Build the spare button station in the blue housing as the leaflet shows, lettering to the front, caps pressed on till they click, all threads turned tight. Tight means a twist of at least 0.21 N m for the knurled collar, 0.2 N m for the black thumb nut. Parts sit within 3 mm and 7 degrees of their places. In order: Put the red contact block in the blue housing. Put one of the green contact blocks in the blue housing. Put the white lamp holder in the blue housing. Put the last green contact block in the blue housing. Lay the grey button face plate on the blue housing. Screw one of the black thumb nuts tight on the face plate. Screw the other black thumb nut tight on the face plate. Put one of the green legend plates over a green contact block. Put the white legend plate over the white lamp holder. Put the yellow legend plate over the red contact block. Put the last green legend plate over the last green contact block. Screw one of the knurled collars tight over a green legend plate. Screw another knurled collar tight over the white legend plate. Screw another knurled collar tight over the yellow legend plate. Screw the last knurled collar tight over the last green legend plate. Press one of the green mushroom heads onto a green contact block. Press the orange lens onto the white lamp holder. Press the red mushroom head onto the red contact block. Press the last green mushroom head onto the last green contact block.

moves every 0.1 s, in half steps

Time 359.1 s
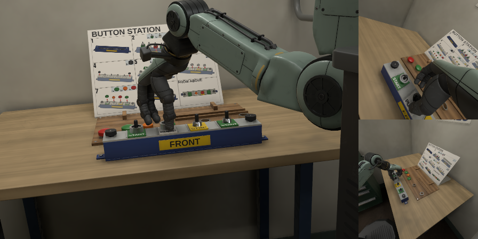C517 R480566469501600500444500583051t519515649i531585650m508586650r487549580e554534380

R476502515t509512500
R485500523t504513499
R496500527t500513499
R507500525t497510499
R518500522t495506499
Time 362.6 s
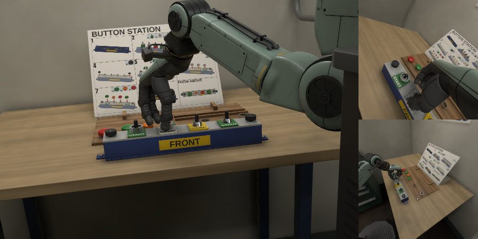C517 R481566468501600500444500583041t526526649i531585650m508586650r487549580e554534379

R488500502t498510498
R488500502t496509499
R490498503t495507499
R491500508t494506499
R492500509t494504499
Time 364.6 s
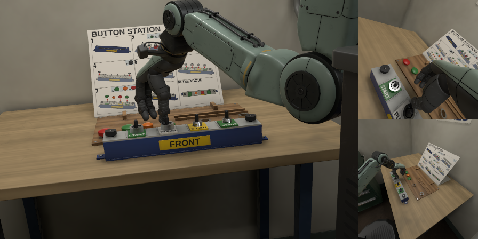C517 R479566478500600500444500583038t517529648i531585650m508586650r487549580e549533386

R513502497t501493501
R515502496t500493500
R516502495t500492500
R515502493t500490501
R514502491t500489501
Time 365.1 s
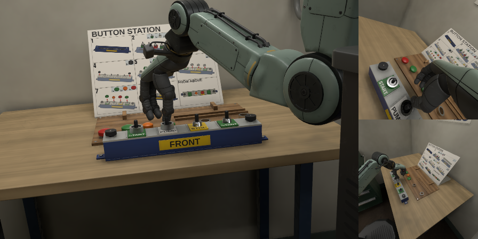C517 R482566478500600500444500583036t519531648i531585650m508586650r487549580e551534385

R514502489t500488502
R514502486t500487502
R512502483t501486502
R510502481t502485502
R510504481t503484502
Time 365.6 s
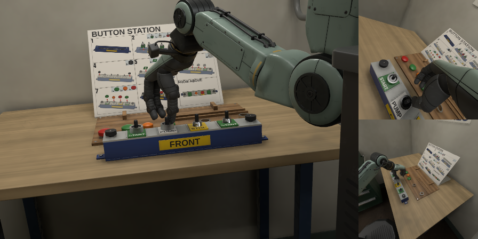C517 R484566477500600501444499583035t516532648i531585650m508586650r487549580e552534383

R509506480t504483502
R499500496500500500500t505482502
R497500500t506481502
Rt507484501
Rt507491500
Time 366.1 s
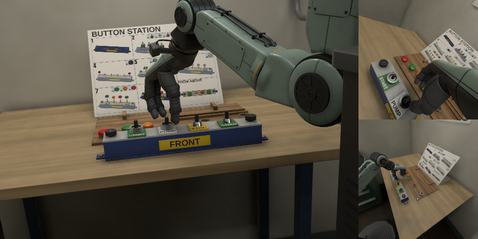C517 R485565477500600501444499583049t517518649i531585650m508586650r487549580e552534384

Rt507496500
Rt507499501
Rt507501501
Rt508502501
R509504492t508503500
R522504489t508505500
R523504481t506504500
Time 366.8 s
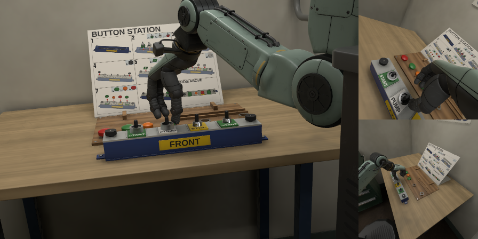C517 R487565476500600501444499583044t522523649i531585650m508586650r487549580e553534382

R514504470t503503500
R505502465t501503500
R496500467t496501499i500501500m501501500
R486500470500490500500t495499499i500502500m501502500
R477502472500474500500m500502500
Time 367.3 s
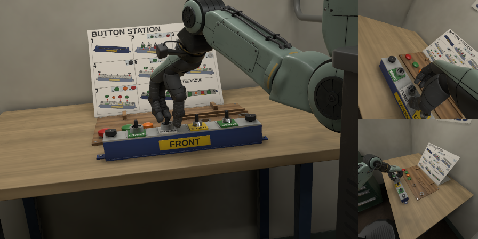C517 R488565468500600501441499581042t522526649i531586650m508587650r487549580e557534376

R481504480500460500500t498499500
R492502491500452500500
R500500497498450501500
R501500502498450501500
R501500502500464500500
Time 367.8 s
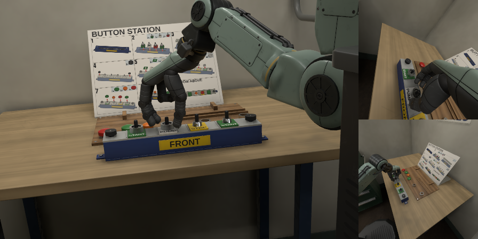C517 R485565466500600501412499548044t520525649i531587650m508588650r487549580e554534381

hold
R500502497500498500500
hold
hold
hold
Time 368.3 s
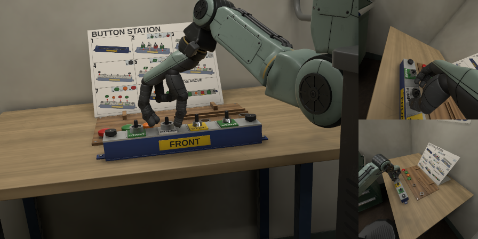C517 R485565466500600501410499543044t520525649i531587650m508588650r487549580e554534382

hold
hold
R502504496i500499500m500499500
R503508497497500500500t499504500i500496500m500496500
Rt499505500i500495500m500495500
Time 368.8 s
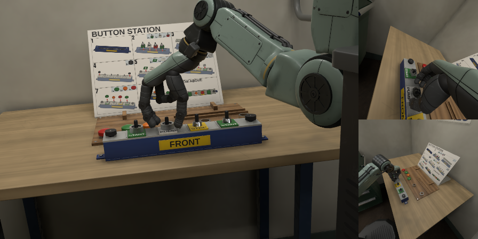C517 R486566466500600500410500543042t520525649i531586650m508586650r487549580e554534382

Rt500505500i500495500m500495500
Rt500504500i500495500m500495500
Rt500504500i500495500m500495500
Rt500504500i500495500m500495500
Rt500499500i500495500m500495500
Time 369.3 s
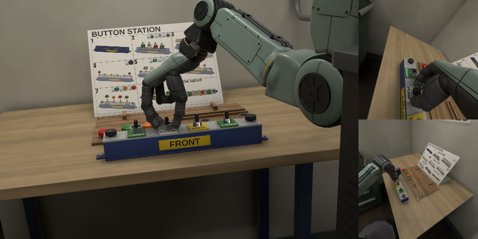C517 R486566466500600500410500543028t519532649i531577650m508578650r487549580e554534382

Ri500494500m500495500
Ri500494500m500500499
Rt500507499i499497499m500497499
Rt501518496i498493497m500492497r500500497
Rt502522494i498491496m500490496r500500496
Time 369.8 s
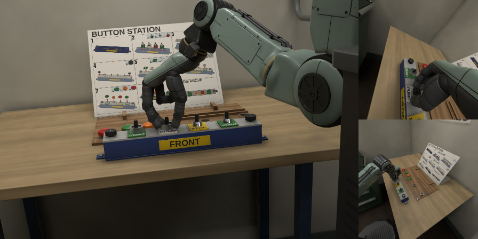C517 R486566466500600500410500543023t519533649i531573650m508576650r487549578e554534383

R502502499500504500500
R502502499500522500500t502520495i498489497m499489496r500500497
R500500497500542500500r500500497
R500502497502552499500r500500497
R502502499502552499500r500500497
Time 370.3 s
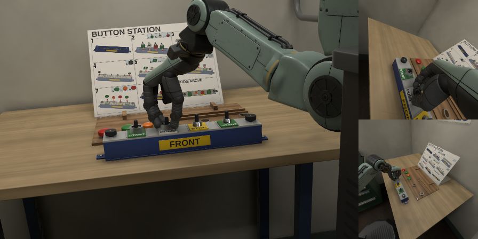C517 R485566466500600500428500569022t517533648i531573650m508576650r487549573e556534378

R502502499500552500500t505522494m500488495r500501497
R502502499500554500500t506524493i498488496m500486495r500501497
R503502497502554499500t507527491i498487495m499485493r500501497
R503502497502550499500t508529491m499484493r500501497
R503502497500530500500i497487495
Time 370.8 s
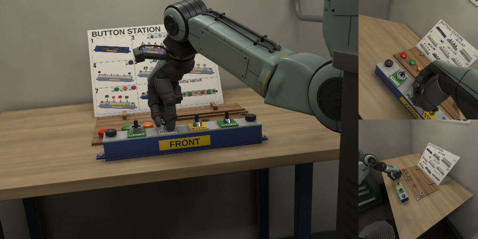C517 R485566466500600500466500594022t515534648i532571650m508577650r487551568e557534376

Rt510528491m499483493r500501499
R503502497500504500500
hold
Rt512529491
R503502497500504500500
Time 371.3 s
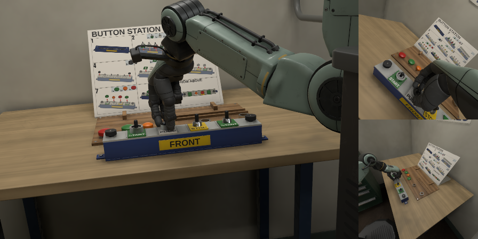C517 R485566466500600500469500595022t515534648i531571650m508577650r487551567e557534377

R503502497500520500500
R503502497500538500500
R503502497500546500500
R503502497499546498500t513529490m499482492
R507502496499548498500t508527491
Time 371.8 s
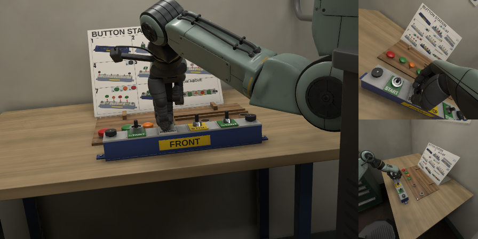C517 R485566467499600501503499600020t519535648i531570649m508578651r487551568e553534380

R507502496499546498500
R507502496499528498500i497490496m499479491
R511504494499512498500t500518494i498493497m499483493
Rt498505499i500499500m499494498
Rt498498500i501502500m499500500
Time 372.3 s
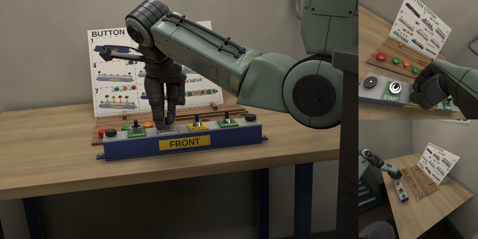C517 R484566467499600501520499598018t525538648i531569649m508579651r487551568e549534382

Rt498498500m499500500
Rt498498500i500502500m500500499
Rt498498500m500500499
Rt499497500i499503500m500503499
Rt497493500i500509500m500506500r500499503
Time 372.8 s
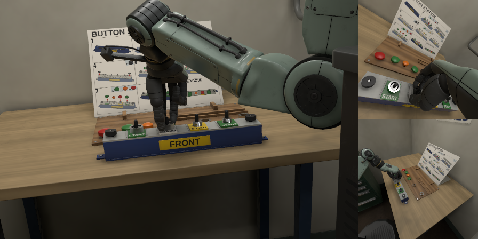C517 R485566467500600501521499598027t524533648i532575649m508582650r487551568e549534382

Rt496490500i500513500m500506500r500498507
Rt496493500i499513500m500502499r500497508
Rt498499500i499505500r500499507
Ri499500501m500499500r500500505
Rr500500503
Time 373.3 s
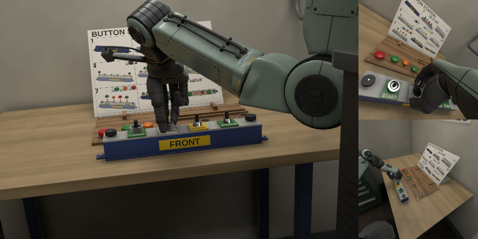C517 R486567467500600500521500598041t520527648i531586650m508585650r487549578e549534382

Ri500498500
R500500497i500499500r500500501
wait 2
R502484499500498500500
R504466502500494500500
R518466522500486500500
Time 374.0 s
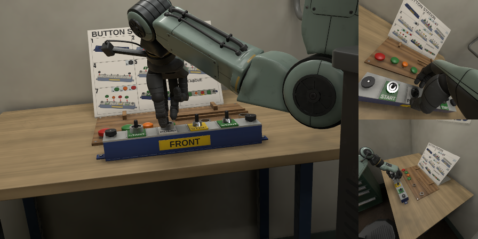C517 R486563467500600500518500598040t520527648i531585650m508585650r487549580e549534383

R534476542500476500500
R548492556500470500500
R556506565500468500500
R561512571500466500500
R561516574501466502500
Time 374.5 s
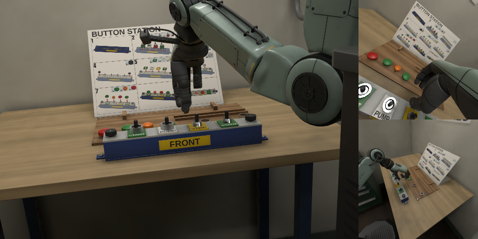C517 R499561483500600499490501599040t520527648i531585650m508585650r487549580e551534385

R558522571503468500500
R556526568503468500500
R548528556503472500500
R536530541503478500500
R519524520502488499500
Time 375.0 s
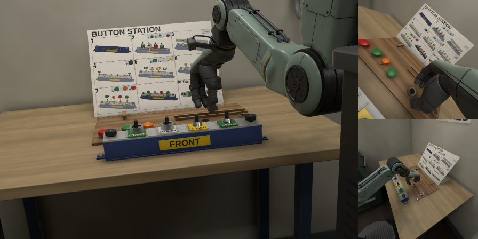C517 R512568501500600500463500593040t520527648i531585650m508585650r487549580e552533393

R508516506500494500500
hold
hold
hold
hold
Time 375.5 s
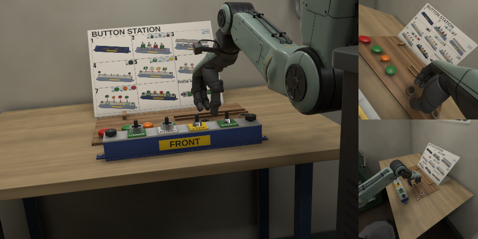C517 R513569502500600500460500592040t520527648i531585650m508585650r487549580e552533393

R490516503
R481532508i500498500m500498500
R485540507t500504501i500494500m500495500
R494536502m500495500
R499522498t500504500i500494500m500495500
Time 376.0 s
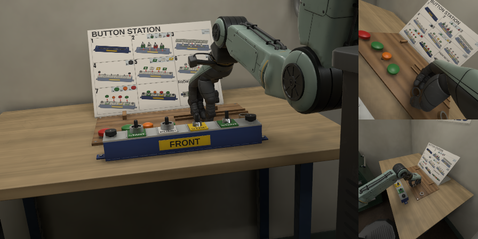C517 R510578504500600499460501592031t520530649i531580650m508580650r487549580e551532394

R500508497t500506500i500494500m500495500
Ri500494500m500495500
Rt499500500i500497500m500499500
Rt500506498i500497498m500497498r500500499
Rt501513496i499495498m500495497r500500496
